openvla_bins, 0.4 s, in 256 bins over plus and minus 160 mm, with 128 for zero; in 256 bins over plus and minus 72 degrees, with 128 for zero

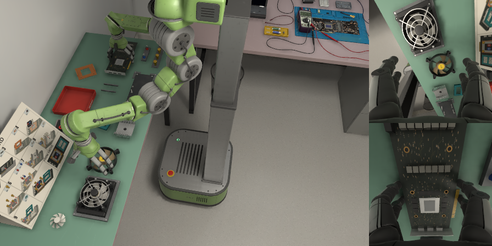R -355 -371 1829, 0 58 82, 98 15 -11, 108, tips 18 -64 148, 18 59 148, -18 66 147, -18 -64 147. L -359 147 1267, 0 58 82, -86 -42 30, 126, tips 18 74 147, 18 -74 147, -18 -74 147, -18 74 147. Base. Camera 1295, 0 -58 -82

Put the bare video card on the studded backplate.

128 127 127 128 128 128 183 128 133 128 128 123 128 128 124 128 128 134 128 128 128 128 128 128 128 255 128 128 128 128 128 128 128 128 128 128 128 128 128 128 128
